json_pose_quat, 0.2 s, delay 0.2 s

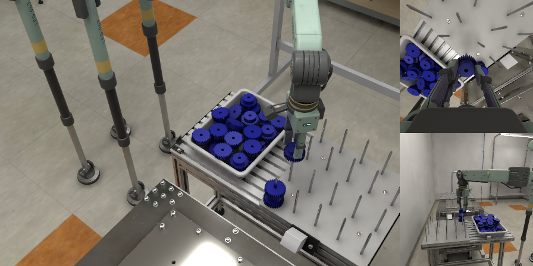R 728 -257 159, 0 0 -100, 51 -86 0, 34. Base. Camera 834 -974 1016, -30 59 -75, 91 40 -4
{"arm": {"position": [0.728, -0.257, 0.159], "rotation": [0.002, -0.964, -0.266, -0.002], "gripper": 0.034}, "base": [0.000, 0.000, 0.000]}

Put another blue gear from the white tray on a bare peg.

{"arm": {"position": [0.728, -0.258, 0.144], "rotation": [0.003, -0.963, -0.270, 0.002], "gripper": 0.001}}
